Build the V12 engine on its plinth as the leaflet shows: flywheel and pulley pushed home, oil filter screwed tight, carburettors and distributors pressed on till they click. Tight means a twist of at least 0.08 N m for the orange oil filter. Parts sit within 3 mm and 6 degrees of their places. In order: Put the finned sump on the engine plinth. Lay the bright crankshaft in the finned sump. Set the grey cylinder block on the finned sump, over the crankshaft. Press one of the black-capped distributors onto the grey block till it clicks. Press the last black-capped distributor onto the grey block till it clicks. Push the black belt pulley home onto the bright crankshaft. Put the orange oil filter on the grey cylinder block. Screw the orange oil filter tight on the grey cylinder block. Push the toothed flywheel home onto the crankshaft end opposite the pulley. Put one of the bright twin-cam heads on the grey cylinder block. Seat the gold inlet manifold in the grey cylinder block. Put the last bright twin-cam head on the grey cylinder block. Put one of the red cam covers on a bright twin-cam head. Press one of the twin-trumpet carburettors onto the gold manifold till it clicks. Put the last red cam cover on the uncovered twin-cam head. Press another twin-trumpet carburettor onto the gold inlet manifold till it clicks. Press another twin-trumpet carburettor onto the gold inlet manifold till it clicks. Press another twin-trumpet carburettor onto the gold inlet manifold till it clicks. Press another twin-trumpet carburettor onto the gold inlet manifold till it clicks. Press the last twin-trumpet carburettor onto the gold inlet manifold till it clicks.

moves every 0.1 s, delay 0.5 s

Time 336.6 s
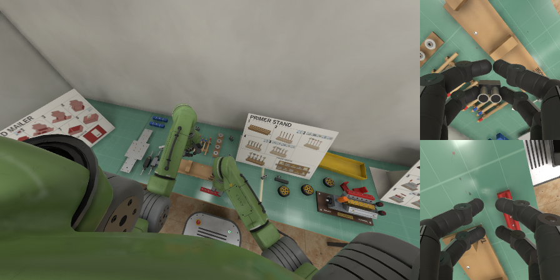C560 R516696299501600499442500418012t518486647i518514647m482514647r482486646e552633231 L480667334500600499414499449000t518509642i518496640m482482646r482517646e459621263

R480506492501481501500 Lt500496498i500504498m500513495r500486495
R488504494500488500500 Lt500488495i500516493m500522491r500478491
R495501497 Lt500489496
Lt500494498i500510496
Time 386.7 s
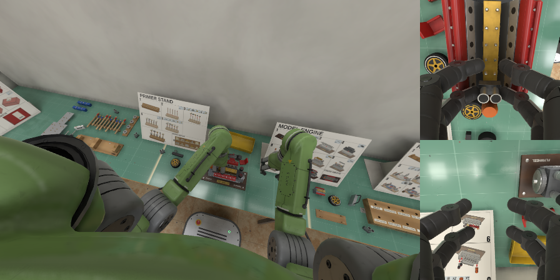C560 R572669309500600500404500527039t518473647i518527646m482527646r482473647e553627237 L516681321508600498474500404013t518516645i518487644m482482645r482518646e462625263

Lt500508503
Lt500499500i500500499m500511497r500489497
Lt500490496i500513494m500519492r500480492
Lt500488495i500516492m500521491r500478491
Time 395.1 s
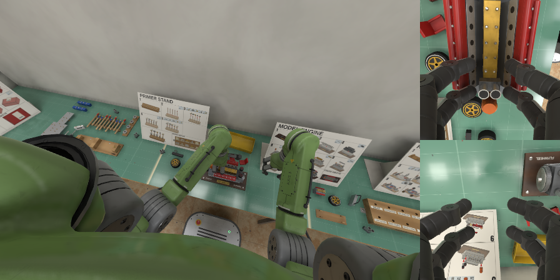C560 R578669309500600500405500531039t518473647i518527646m482527646r482473647e554627238 L515677321508600498474500403031t518524646i518476647m482476647r482524647e461623263

R544512472500510499500e508504497 L455494516500471504500e499499502
R542514469500510499500 L462495513499476504500e500500505
R542513468500510499500 L471496511499481503500e501498506
R542513468500510499500e505502499 L482498507500489502500e500499504
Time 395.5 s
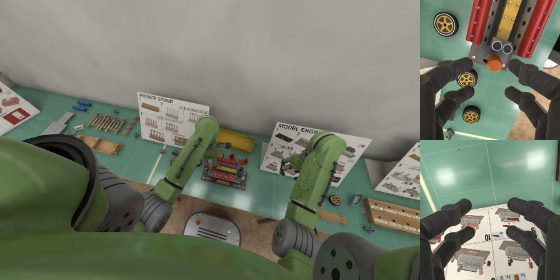C560 R600672306499600500410499544039t518473647i518527646m482527646r482473647e559627242 L498670328505600500511499401038t518527646i518473647m482473647r482527647e458621261

R542514468499510499500e513503499 Le500500501
R542514468499510499500 L498499499500499501500
R542514468500510499500
R542513468500510498500 L500499499
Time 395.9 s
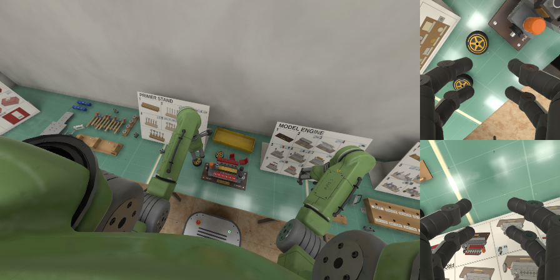C560 R618677293499600500418499557039t518473647i518527646m482527646r482473647e563628242 L482668334501600500546499411038t518527646i518473647m482473647r482527647e458620262

R542514469500510498500
R542514469499510499500
R541513468499510499500
R541513468500510499500
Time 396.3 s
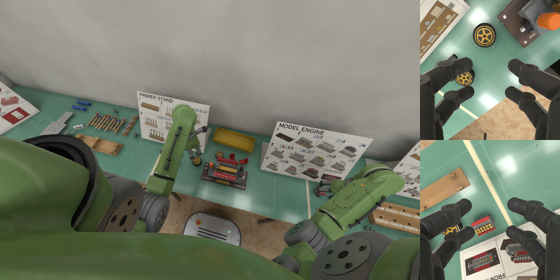C560 R637683280499600500427499569039t518473647i518527646m482527646r482473647e571629241 L480667335500600500549500413038t518527646i518473647m482473647r482527647e458619263

R542513468500510499500
R541512470500509498500
R538512471500509498500
R532510475499508499500
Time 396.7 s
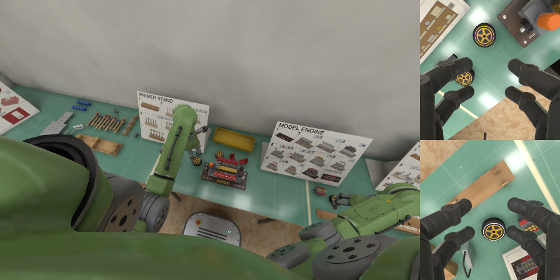C560 R652689268499600500437499578039t518473647i518527646m482527646r482473647e579629241 L480667335500600500549500413038t518527646i518473647m482473647r482527647e458619263

R524507481499506499500
R514503489500503498500
hold
hold
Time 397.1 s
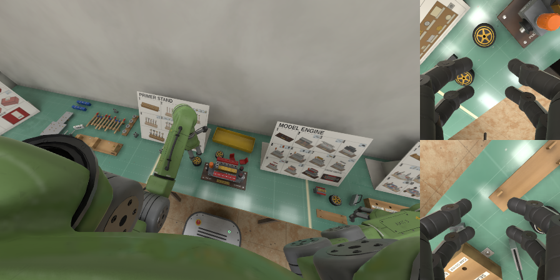C560 R672696253499600500450499587039t518473647i518527646m482527646r482473647e597626239 L480667335500600500549500413038t518527646i518473647m482473647r482527647e458619263

hold
hold
hold
R507506500500493500500
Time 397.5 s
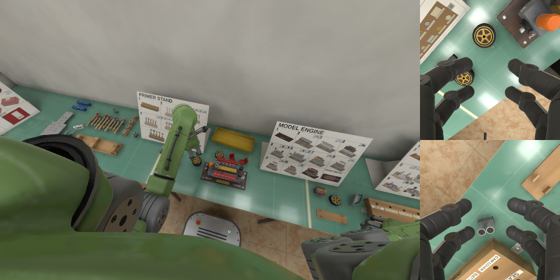C560 R679698248500600500455500589039t518473647i518527646m482527646r482473647e603623238 L480667335500600500549500413038t518527646i518473647m482473647r482527647e457619263

R513511500500485500500e520485502
R513511499500484500500e520484502
R510510499500486500500
R505511499500492499500
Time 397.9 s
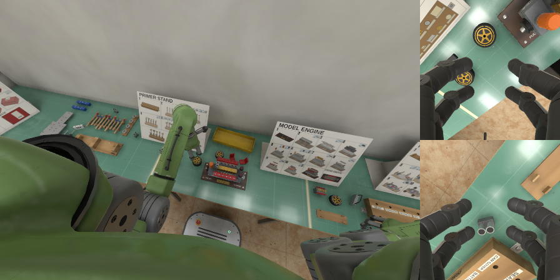C560 R679698248500600500455500589039t518473647i518527646m482527646r482473647e603624238 L480667335500600500549500413038t518527646i518473647m482473647r482527647e458619263

R502510499
R499511500
R499510500
R499506500
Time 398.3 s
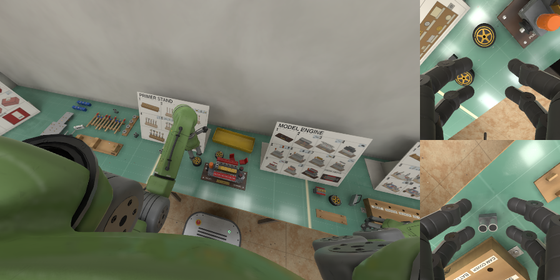C560 R684703248499600500437500578039t518473647i518527646m482527646r482473647e611618238 L480667335500600500549500413038t518527646i518473647m482473647r482527647e457619263

R499502499
hold
hold
hold
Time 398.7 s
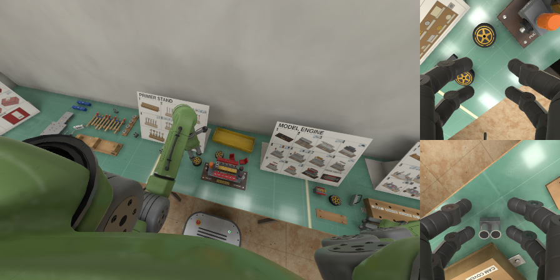C560 R685708248500600500435500576039t518473647i518527646m482527646r482473647e614618239 L480667335500600500549500413038t518527646i518473647m482473647r482527647e458619263

hold
R499498499
hold
hold
hold
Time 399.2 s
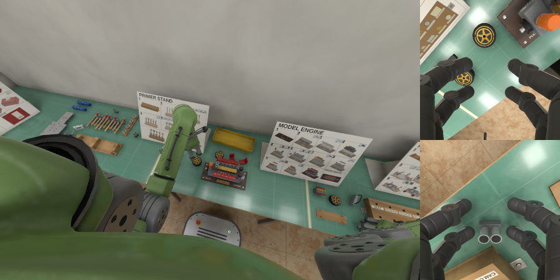C560 R685709248500600500436500576039t518473647i518527646m482527646r482473647e614618239 L480667335500600500549500413038t518527646i518473647m482473647r482527647e458619263

Rt500505500i500495500m500495500r500506500
Rt500511500i500489500m500489500r500511500
Rt500512500i500489500m500489500r500512500
Rt500508500r500504500
Rt500503499i500494498m500494498r500507498
Rt500506496i500489495m500487494r500514494
Rt500511494i500482492m500479491r500523490
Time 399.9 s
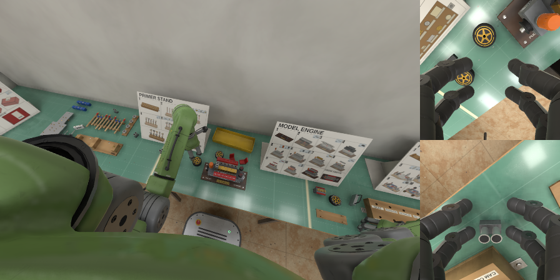C560 R685709247500600500436501576030t518477647i518524646m482523646r482477647e613618239 L480667335500600500549500413038t518527646i518473647m482473647r482527647e458619263

Rt500511495i500484493m500479491r500523490
Rt500507497m500479491
Rt500502499i500498499m500483493r500518492
Rt500495502i500507503m500493498r500508497
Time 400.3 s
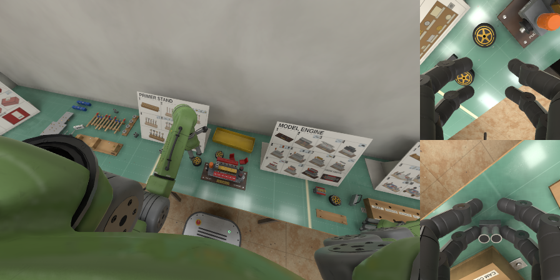C560 R685709247500600500435501576014t518485646i518515646m482518647r482481647e614618239 L480667335500600500549500413038t518527646i518473647m482473647r482527647e458619263

Rt500491503i500512504m500497499r500503499
Rt500493503i500510504
Rt500501500i500499499m500489496r500512496
Rt500510496i500486494m500480492r500521491
Rt500512495i500483492m500478491r500523490
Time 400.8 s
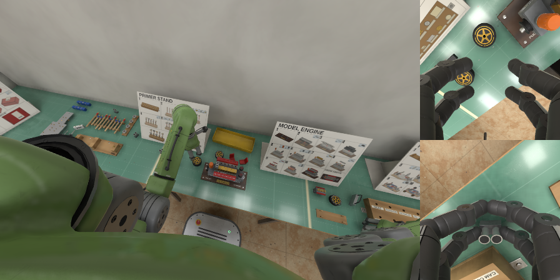C560 R685709247500600500435501576000t518491643i518505641m482518646r482483646e614618239 L480667335500600500549500413038t518527646i518473647m482473647r482527647e458619263

Ri500489495
Rt500502499i500497499m500482493r500518493
Rt500495502i500507503m500493497r500508497
Rt500491503i500512504m500497499r500503499
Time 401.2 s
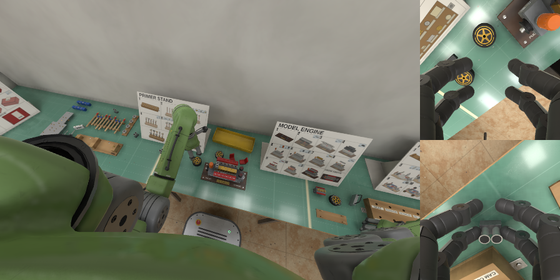C560 R685709247500600500435501576004t518489644i518509643m482518646r482483646e613618239 L480667335500600500549500413038t518527646i518473647m482473647r482527647e458619263

Rt500493503i500510504
Rt500501500i500499500m500488496r500511496
Rt500510496i500486494m500480492r500520492
Rt500512495i500483493m500478491r500522491
Rt500508496i500488494
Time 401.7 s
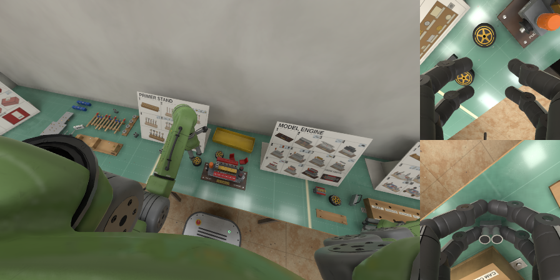C560 R685709247500600500435501576005t518488644i518509643m482519646r482483646e614618239 L480667335500600500549500413038t518527646i518473647m482473647r482527647e458619263

Rt500502499i500497499m500482493r500518493
Rt500495502i500507503m500492498r500508498
Rt500491503i500512504m500497499r500503499
Rt500493503
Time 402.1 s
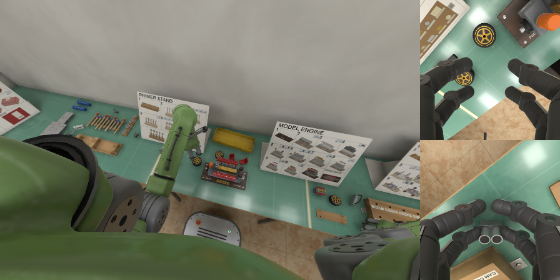C560 R685709247500600500435501576000t518492643i518504641m482518646r482483646e613618239 L480667335500600500549500413038t518527646i518473647m482473647r482527647e458619263

Rt500501500i500499500m500488497r500512496
Rt500510496i500487495m500480492r500520492
Rt500512495i500483493m500478491r500522490
Ri500488494
Rt500502499i500497499m500482493r500518493
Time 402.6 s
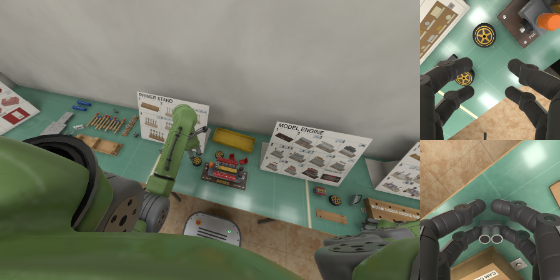C560 R685709247500600500435501576009t518486645i518511644m482519646r482482646e613618239 L480667335500600500549500413038t518527646i518473647m482473647r482527647e458619263

Rt500495502i500507503m500492498r500507498
Rt500491503i500512504m500497499r500503499
Rt500493503i500510504
Rt500501500i500499500m500489496r500512496
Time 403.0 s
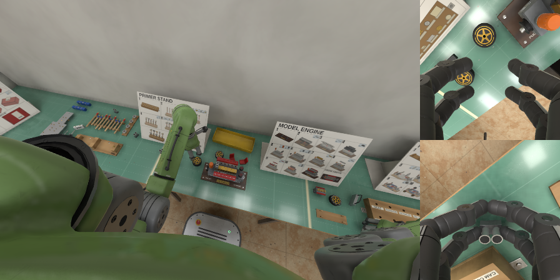C560 R685709247500600500435501576000t518492643i518504641m482518646r482483646e613618239 L480667335500600500549500413038t518527646i518473647m482473647r482527647e458619263

Rt500510496i500486494m500480492r500520492
Rt500512494i500483492m500478490r500522490
Rt500508496i500488494m500478491
Rt500502499i500497499m500482493r500518493
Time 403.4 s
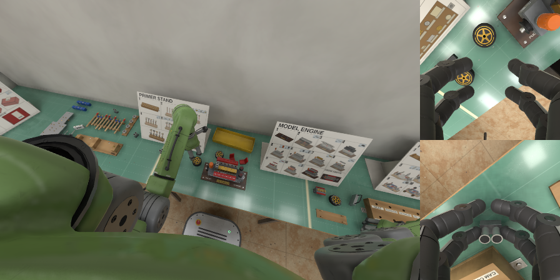C560 R685709247500600500435501576012t518485645i518513644m482519646r482482646e613618239 L480667335500600500549500413038t518527646i518473647m482473647r482527647e458619263

Rt500494502i500508503m500492498r500507498
Rt500491503i500512504m500497499r500503499
hold
Rt500502500i500499500m500488496r500512496
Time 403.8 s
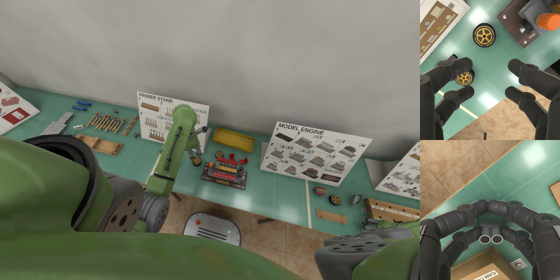C560 R685709247500600500435501576000t518492642i518504641m482518646r482483646e613618239 L480667335500600500549500413038t518527646i518473647m482473647r482527647e458619263

Rt500511496i500486494m500480492r500520491
Rt500512495i500483493m500478491r500522490
hold
Rt500501499i500497499m500482493r500517493
R498490500t500494502i500507503m500492498r500507498
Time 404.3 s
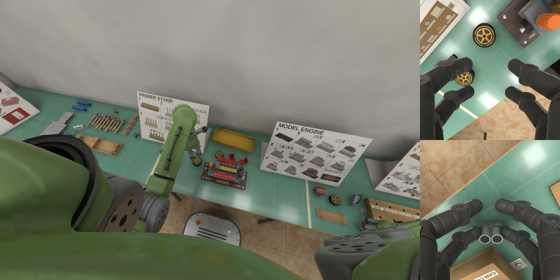C560 R685709247500600500435501576014t518484645i518514645m482519646r482482646e613618239 L480667335500600500549500413038t518527646i518473647m482473647r482527647e458619263

R497476501t500491503i500512504m500497499r500503499
R487471507500496500500t500493503i500510504
R472475517500489501500t500502500i500499500m500488496r500512496
R460482524500484501500t500511496i500486494m500480492r500520492
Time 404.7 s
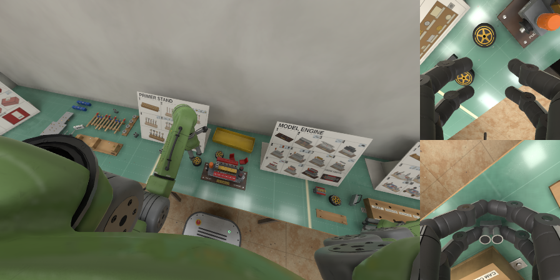C560 R685709247500600500435501576000t518492642i518504641m482518646r482483646e613618239 L480667335500600500549500413038t518527646i518473647m482473647r482527647e458619263

R455486527500483501500t500512495i500483493m500478491r500522491
R454488529500482501500i500488495m500478491
R455488529500482501500t500501499i500497499m500482493r500517493
R454489528500482501500t500494502i500508503m500492498r500507498
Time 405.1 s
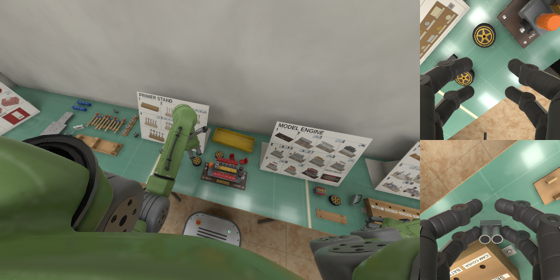C560 R681700250501600500432501573014t518484645i518514645m482519646r482482646e608620239 L480667335499600500549500413038t518527646i518473647m482473647r482527647e457619263

R454489528500482501500t500491503i500512504m500497499r500503499
R454488529500482501500
R454488529500482501500t500502500i500499499m500488496r500512496
R454488529500482501500t500511496i500486494m500480492r500520492
